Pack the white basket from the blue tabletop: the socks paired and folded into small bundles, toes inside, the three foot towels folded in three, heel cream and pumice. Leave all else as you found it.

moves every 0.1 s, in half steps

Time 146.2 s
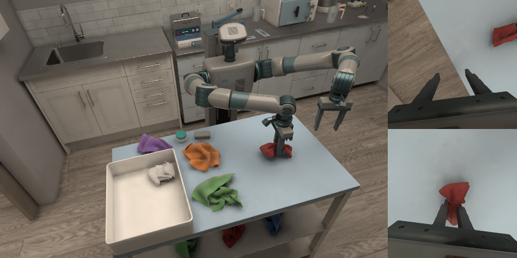C541 R585721458500600500487500599024e504654486 L647710480500600500400500508080e683655556

R482442497
R475444494
R460442488
R442440479500498500500
R422438469
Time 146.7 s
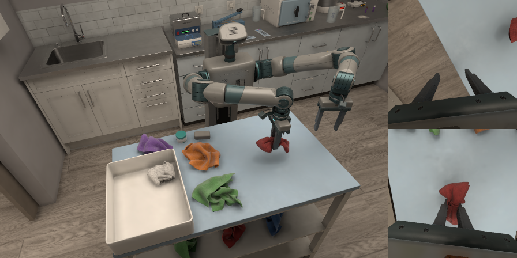C541 R578709455499600500487500599024e500649487 L647710480500600500400500508080e683655556

R404440460500496500500e434478503
R390440454500496500500
R380446451500496500500
R375452449500496500500
R375462447500496500500
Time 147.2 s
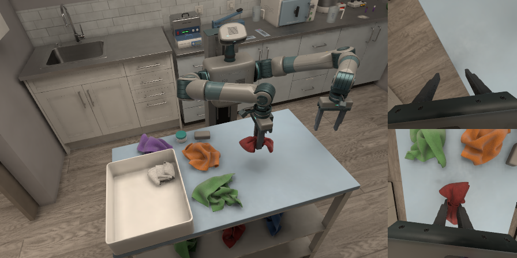C541 R555698445500600500484500599024e484645488 L647710480500600500400500508080e683655556

R377472446500494500500
R381480447
R384486448501496502500
R386492449501496502500e446512503
R386494448501496502500e451510506
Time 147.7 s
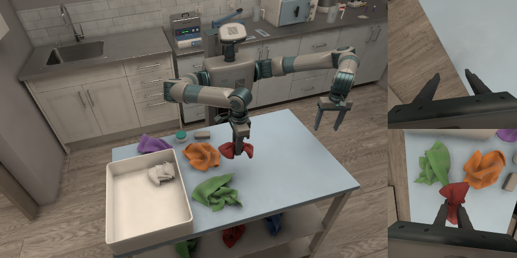C541 R531695434500600500481500598024e469646488 L647710480500600500400500508080e684655556

R383494446500494500500
R382494444
R380494443498494501500
R377496442
R377496440499494503500
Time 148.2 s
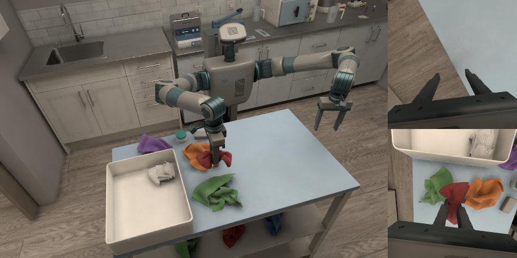C541 R507694422500600500478500597024e459649489 L646710480500600500400500508080e683655556

R374498439501494502500
R374498437501494502500
R379498439498494501500
R413496460498496501500
R451498480
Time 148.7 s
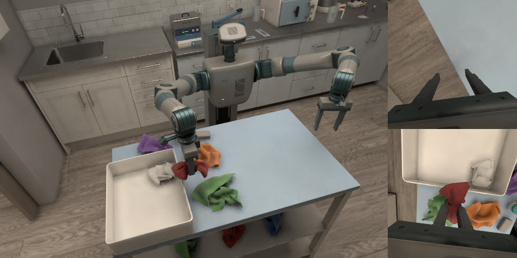C541 R483694411500600500474500597024e458652488 L646710480500600500400500508080e683655556

R484498495
hold
hold
hold
hold
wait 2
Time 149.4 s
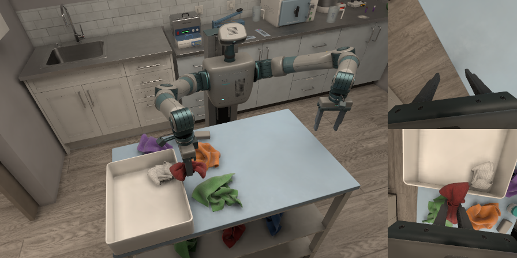C541 R482694410500600500474500597024e458652488 L646710480500600500400500508080e683655556

B500494501
B500481502
B500464504
B500452505
B501445505
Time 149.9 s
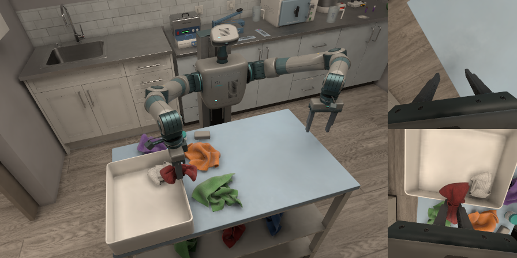C541 R470694406499600500473500596024e447653484 L633710477500600500400500507080e672655554

B501446505
B501454505
B500469504
B500486501
hold
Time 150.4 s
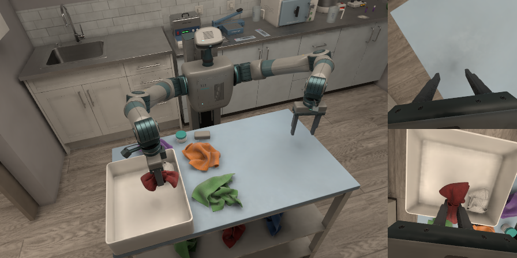C541 R455694400500600500472500596024e430652478 L617710474500600500400500506080e653655551

hold
hold
hold
hold
hold
